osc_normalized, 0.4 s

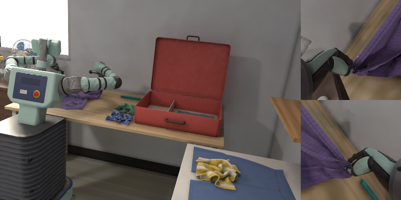R 640 -189 114, -1 0 -100, 99 17 -1, 0, tips 17 36 103, 20 49 105, 2 46 105. L 641 193 113, -1 0 -100, -98 21 1, 0, tips 14 -38 102, 17 -44 105, 4 -42 103. Base. Camera -1443 -1121 748, 93 22 -31, 26 -96 8

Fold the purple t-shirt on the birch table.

[-0.012, 0.003, -0.100, 0.003, -0.019, -0.002, 1.00, 0.000, 0.000, 0.000, 0.000, 0.000, 0.000, 0.000, 0.000, 0.000, -0.008, 0.001, -0.102, 0.003, -0.019, 0.000, 1.00, 0.000, 0.000, 0.000, 0.000, 0.000, 0.000, 0.000, 0.000, 0.000, 0.000, 0.000, 0.000]
